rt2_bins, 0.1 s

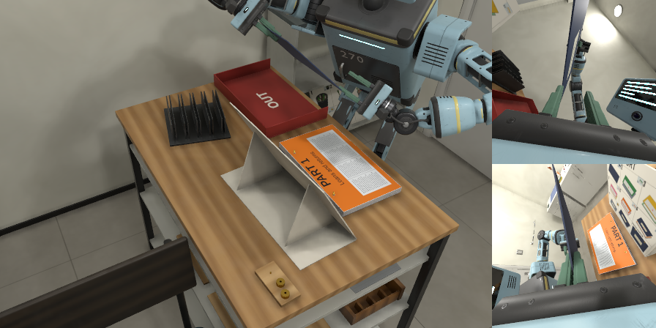R 570 -98 402, -9 88 -47, 66 -30 -69, 2. L 456 88 264, 14 -91 39, -61 23 76, 40. Base. Camera 1614 571 1020, -60 -45 -66, -60 80 0

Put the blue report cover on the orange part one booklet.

0 125 137 127 129 135 129 254 128 128 128 128 128 128 162 128 128 128
